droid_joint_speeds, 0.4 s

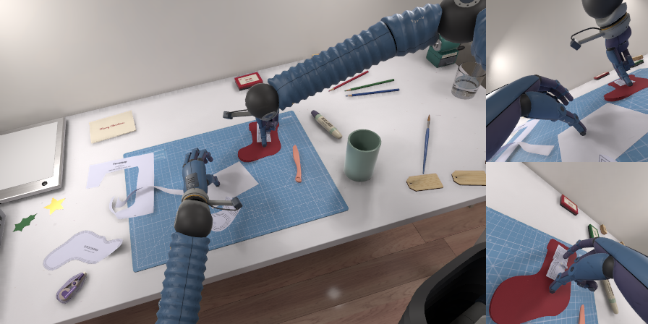R joints 110 12 -114 86 -110 85 -61, 828 37 19, -2 2 -100, 74 -67 -3, 29, tips 15 13 144, 23 91 142, 5 24 83, -9 23 72. L joints 35 52 -30 115 36 -29 42, 781 247 40, 50 -49 -71, -77 12 -63, 55, tips 15 -6 144, 23 -76 142, 6 -77 142, -10 -77 137. Torso joints 233. Camera 102 472 850, 60 -29 -74, -52 -85 -9

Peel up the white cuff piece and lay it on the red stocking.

[0.10, 0.07, 0.06, 0.07, 0.12, 0.15, 0.07, 0.53, 0.000, -0.025, -0.001, -0.001, -0.057, -0.002, 0.002, 0.116, 0.143, -0.005, 0.124, 0.161, 0.26, 0.10, -0.15, 0.03, 0.28, -0.05, -0.12, 0.46, -0.002, -0.004, 0.001, 0.000, 0.000, 0.000, 0.000, 0.000, 0.000, 0.000, 0.000, 0.000, 0.001]
